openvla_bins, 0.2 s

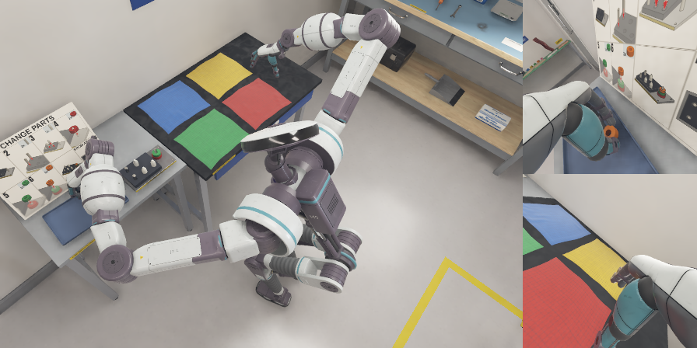R 18 -541 1769, -7 54 84, -87 -44 21, 119, tips 21 -14 152, 30 130 154, 6 130 155. L -730 65 1444, -7 53 84, 83 -44 35, 23, tips 22 -36 153, 30 -79 154, 5 -80 154. Base. Camera 2158, 7 -54 -84

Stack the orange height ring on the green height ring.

128 128 128 128 128 128 255 128 128 128 128 128 128 128 128 128 135 115 116 128 131 133 18 128 128 128 128 128 128 128 128 128 128 128 128
